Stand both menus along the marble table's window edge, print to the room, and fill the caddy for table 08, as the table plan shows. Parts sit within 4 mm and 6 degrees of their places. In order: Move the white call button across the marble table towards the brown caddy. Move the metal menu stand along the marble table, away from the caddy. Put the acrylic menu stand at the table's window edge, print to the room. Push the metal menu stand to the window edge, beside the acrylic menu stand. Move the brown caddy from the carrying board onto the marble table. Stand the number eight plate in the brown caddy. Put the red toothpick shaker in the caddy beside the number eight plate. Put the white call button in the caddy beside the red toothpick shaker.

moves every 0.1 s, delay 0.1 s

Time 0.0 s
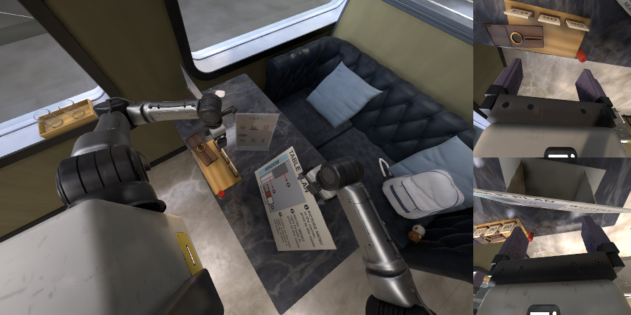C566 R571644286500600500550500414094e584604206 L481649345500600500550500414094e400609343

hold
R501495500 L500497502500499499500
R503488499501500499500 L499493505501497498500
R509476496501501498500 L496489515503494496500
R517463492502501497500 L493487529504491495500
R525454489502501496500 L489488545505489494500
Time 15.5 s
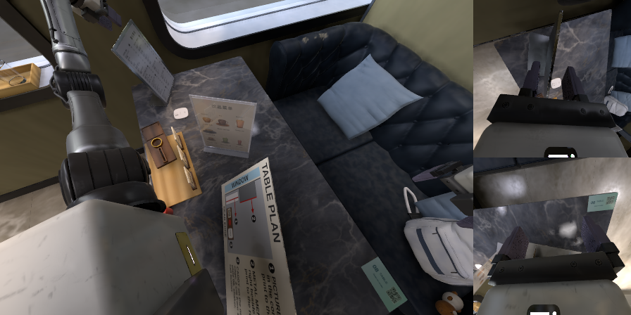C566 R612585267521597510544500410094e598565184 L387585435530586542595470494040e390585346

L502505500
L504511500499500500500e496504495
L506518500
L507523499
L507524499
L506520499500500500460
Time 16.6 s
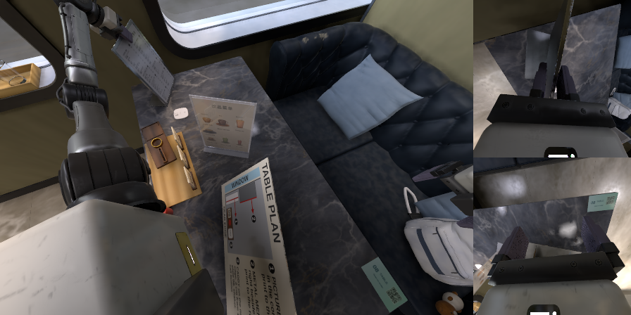C566 R612585267521597510544500410094e598565184 L391599435530586541595470494016e388593342

hold
hold
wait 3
L498499501
hold
hold
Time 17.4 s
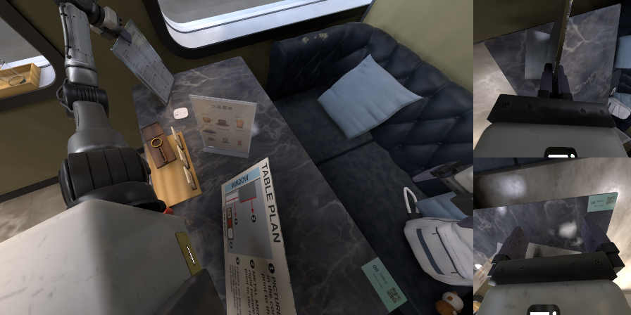C566 R612585267521597510544500410094e598565185 L391599435530586541595470494006e388593342

hold
L499493500
L501487500500501500500
L508480501500508500500
L518478503501515499500
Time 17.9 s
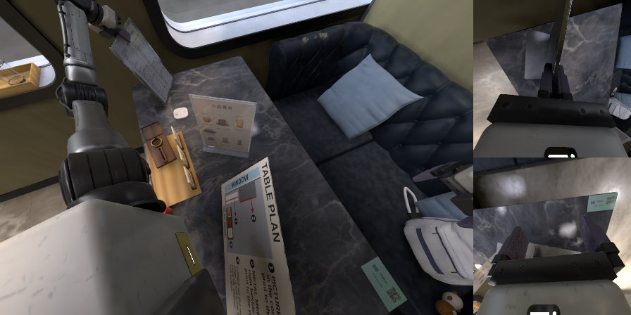C566 R612585267521597510544500410094e598565185 L391597435529587541596471494006e388591343

L533478503501521499500
L546482503501525499500
L556488504500527499500
L560493505500527499500
L561496505500528499500
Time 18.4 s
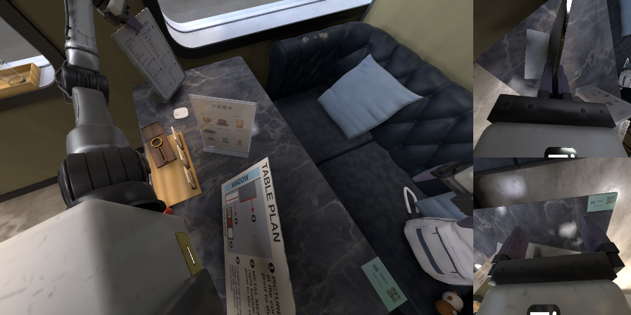C566 R612585267521597510544500410094e598565185 L409590436543586527586471458006e393583349

L560498505500528500500
L556501504500527500500
L550503504500525501500
L540506503499522501500
L530509502499519501500
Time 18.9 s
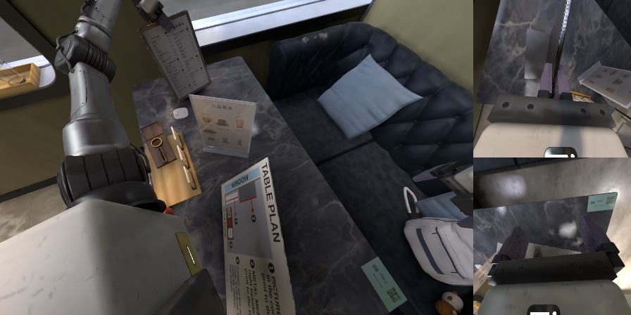C566 R612585267521597510544500410094e598565185 L440591437551586504556470423006e403569357

L517512502499514501500
L508513501500510501500
L502511500
L500510500499502501531
L499506500
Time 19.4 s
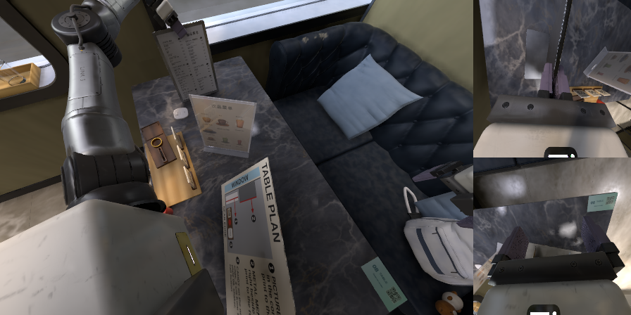C566 R612585267521597510544500410094e598565185 L449598438550586493537471412006e412559361

hold
hold
hold
hold
hold
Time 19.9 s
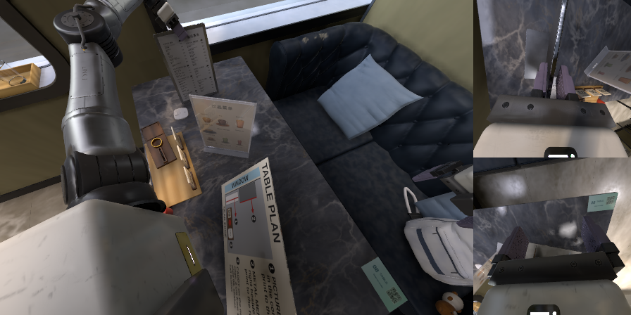C566 R612585267521597510544500410094e598565185 L449599438550586492537470412023e413559361

hold
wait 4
L501500500
hold
hold
hold
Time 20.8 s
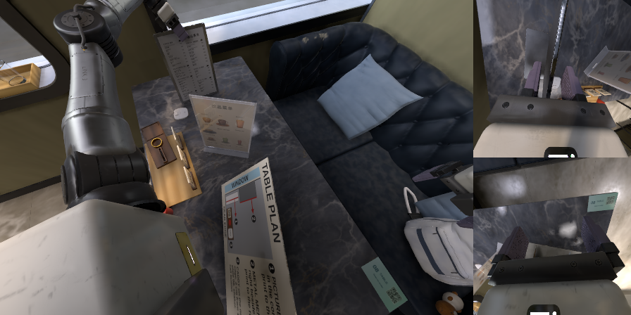C566 R612585267521597510544500410094e598565184 L449599438550586492537470412037e413559361

L499493501
L499483502
L499468503500501501500
L501457501500503503504e516482504
L511456485499509508500e503486498
L520465467499514514500e487494494
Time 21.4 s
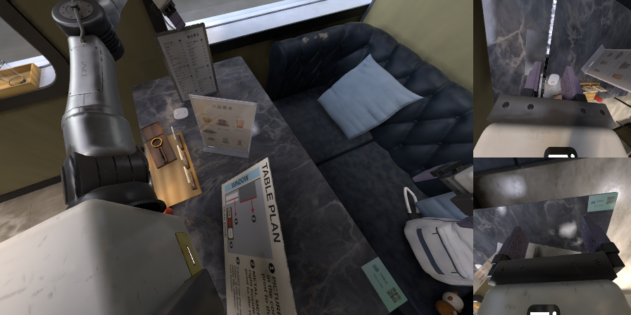C566 R612585267521597510544500410094e598565184 L449587438548587491535471411037e417554362

L527478454500516516500e480505494
L531489449500515516500
L535497445500515515500
L537501442501515515500
L537504440502515515500
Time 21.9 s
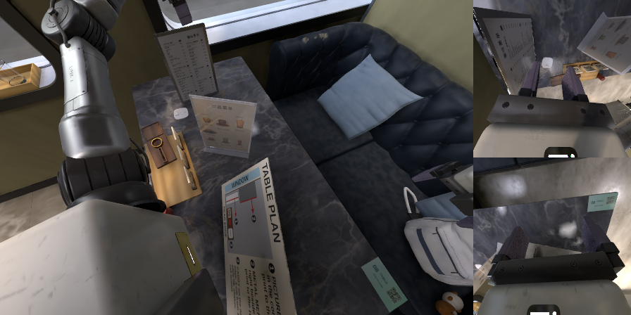C566 R612586267521597510544500410094e598565184 L462576416520596483519479404041e410556359

L537506438502515516500
L536506437503515516500
L533506436503515516500
L528506434503513514500e515482503
L522506432503511513500e516483503
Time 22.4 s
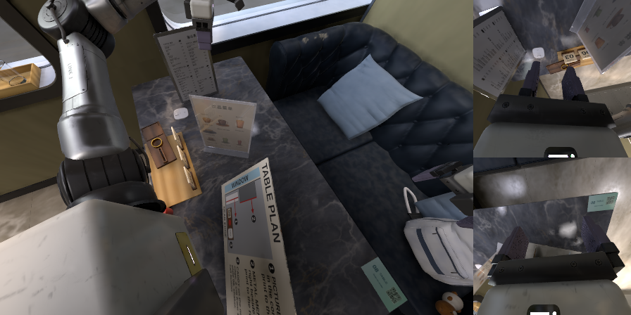C566 R612586267521597510544500410094e598565184 L480578385489599488497488401041e412552360

L517506433503509510500
L515507435502507507500
L512510443500504504500
L509513455500503503500
L506513469
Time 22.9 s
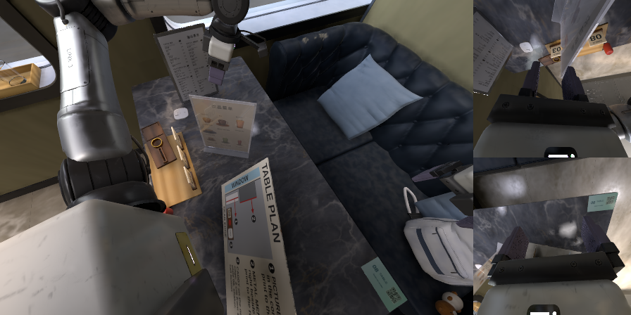C566 R612586267521597510544500410094e598565184 L489582353472596498484493401041e420542360

L504511481499501502500
L502508491
hold
hold
hold
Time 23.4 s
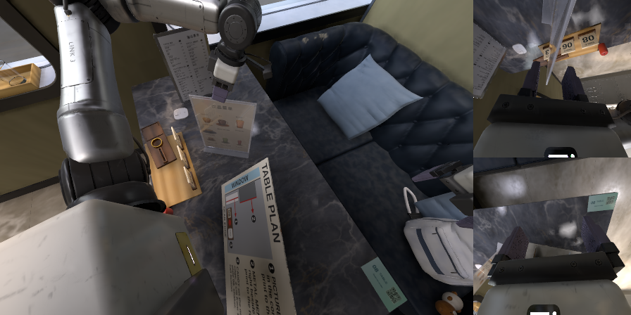C566 R612586267521597510544500410094e598565184 L491586344469595498483493402041e425539360

L500508498
L500516497500500499500e499510503
L499524497
L499526498500500500460
L500522499
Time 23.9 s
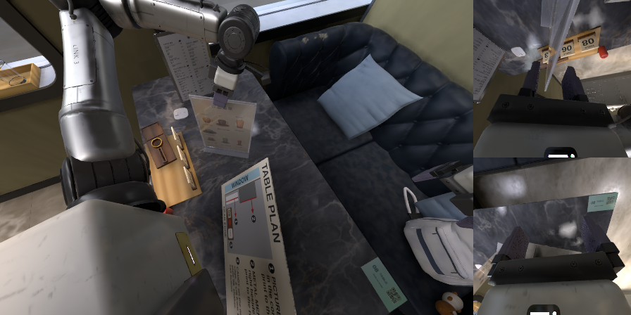C566 R612586267521597510544500410094e598565184 L490592343470595498483492402041e425542361

L500515499
L500508500
hold
hold
hold
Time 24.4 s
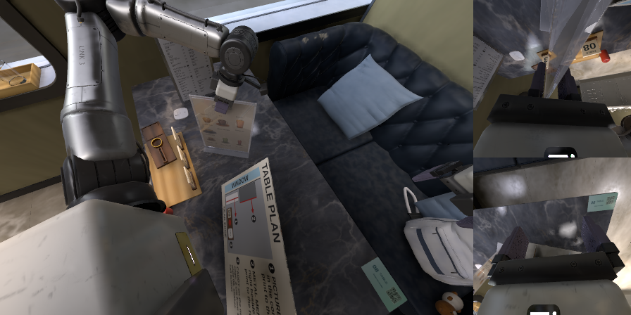C566 R612586267521597510544500410094e598565184 L490599342470595498483492402020e426543362

hold
hold
L500493499
L500484500
L498470501500499500500
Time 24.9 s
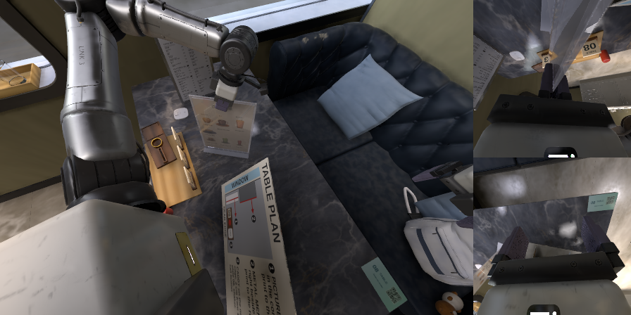C566 R612586267521597510544500410094e598565185 L490598342470595498483492402004e426543362

L493458503501498499500
L482450505501497499500
L472451507501496499500
L472465507501497500500
L477480506501498500500e479507494
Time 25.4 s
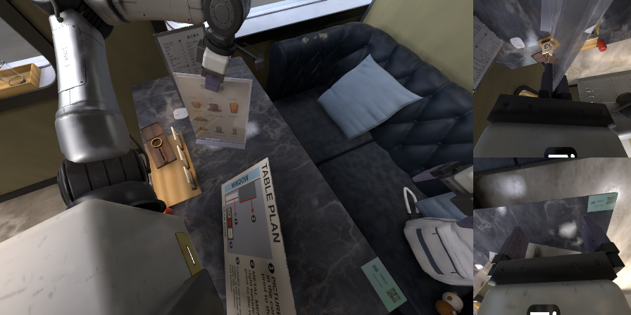C566 R612585267521597510544500410094e598565184 L484578344470595498487493401004e417542359

L481489505500498500500e480497491
L482489505500498499500e479491488
L482489506501498500500e479488487
L481489506501498500500e479489486
L478490507501498500500e476488483
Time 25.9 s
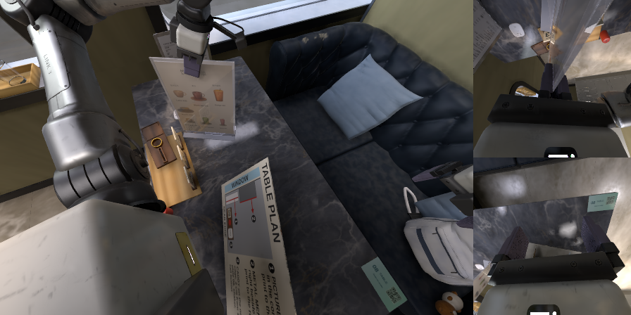C566 R612586267521597510544500410094e598565184 L473570347470595497490494401004e407542355

L475491507501498500500e473490481
L472492508501498500500e472487477
L471493508501497500500e471482472
L462493511501496500500e465467456
L449494516501495500500e463455439
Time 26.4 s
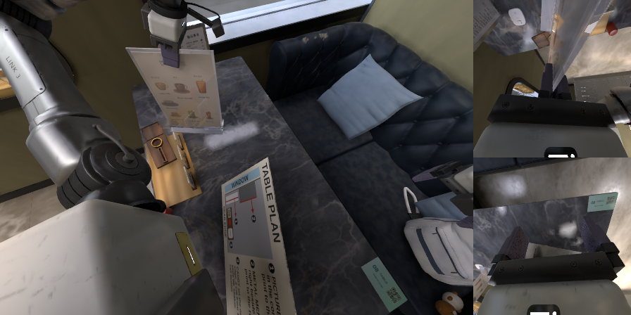C566 R612585267521597510544500410094e598565184 L460567351470595497494495400004e393535344

L440496519502495500500e468451430
L437498521502494501500e477463438
L438500523502494501500e480485455
L440503525502494501500e481501470
L442505528502494501500
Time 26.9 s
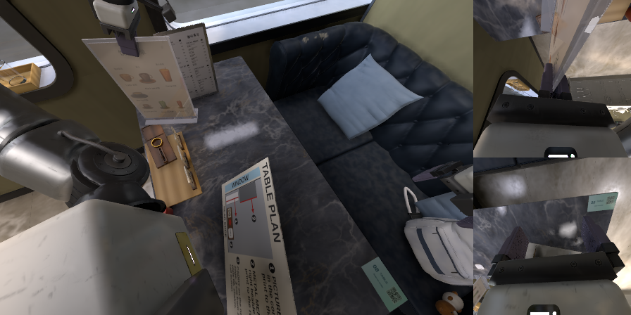C566 R612585267521597510544500410094e598565185 L430566361471596496504497400004e377518315

L444507531502494501500
L447509535502494501500
L450510539502493501500
L456511545502493501500
L462512550502493501500
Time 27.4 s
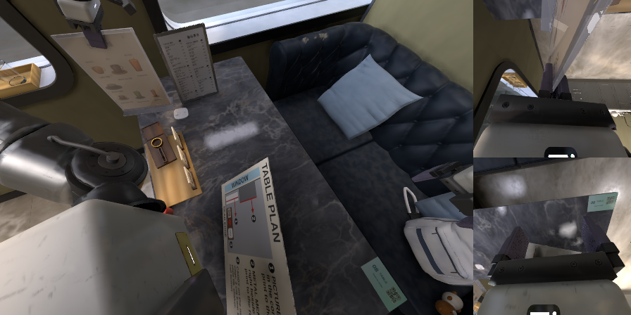C566 R612586267521597510544500410094e598565184 L402571377471596496515501401004e371523310

L469514555502493501500
L475516558502493501500
L482518561502494501500
L488518562502494501500
L494520562502494501500
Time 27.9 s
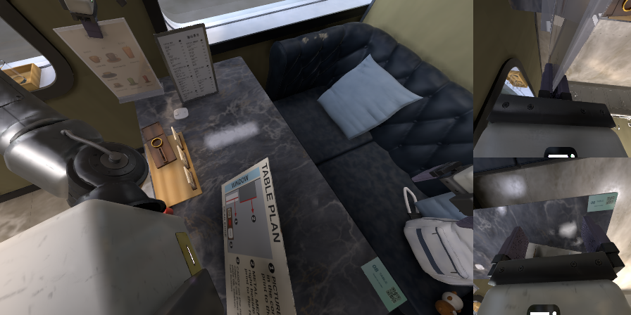C566 R612586267521597510544500410094e598565185 L385578405471596495528504404004e378532328

L498523559501495501500
L501525548501496501500
L502524535501496501500
L502521523501497501500
L502519512500497500500
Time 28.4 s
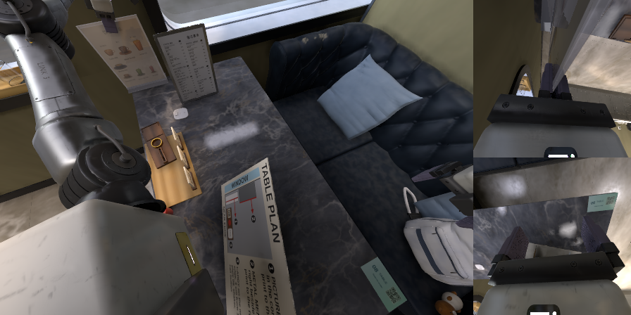C566 R612586267521597510544500410094e598565184 L383589431470595496536507407004e396549351

L502514505
L501507502
hold
hold
hold
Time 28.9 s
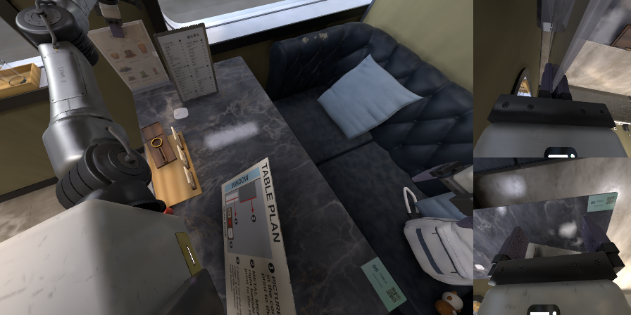C566 R612586267521597510544500410094e598565185 L383595434470595495538507408004e401555355

hold
L501499501
hold
hold
hold
L500501501
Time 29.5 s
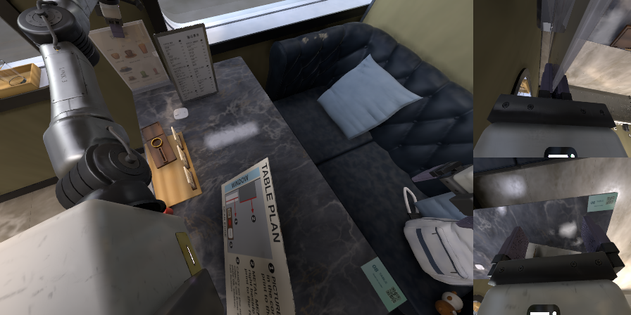C566 R612586267521597510544500410094e598565184 L384595434470595495538507408004e401556355

L501503502
L501504502
L500505501
L499504500
L499503500
